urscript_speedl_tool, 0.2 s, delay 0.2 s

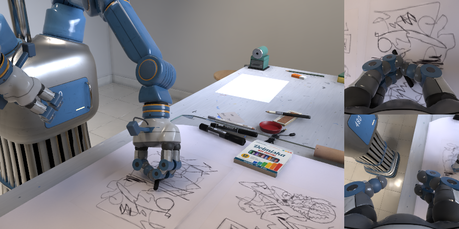R -285 252 615, 21 78 59, 90 7 -42, 50, tips 0 -37 108, 15 35 110, -16 35 110. L -33 384 563, 1 85 -52, -87 26 41, 0, tips 0 10 108, 15 -6 110, -15 -9 112. Camera 1169, 0 40 92, 100 0 0

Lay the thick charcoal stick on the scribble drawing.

speedl(in_tool([0.000, 0.000, 0.000, 0.00, 0.00, 0.00]), a=5) # right
rq_move(144) # right
set_thumb([0.000, 0.000, 0.000]) # right
set_index([0.000, 0.000, 0.000]) # right
set_middle([0.000, 0.000, 0.000]) # right
speedl(in_tool([0.000, 0.000, 0.000, 0.00, 0.00, 0.00]), a=5) # left
rq_move(255) # left
set_thumb([0.000, 0.005, 0.004]) # left
set_index([0.000, 0.000, 0.000]) # left
set_middle([0.000, 0.000, 0.000]) # left
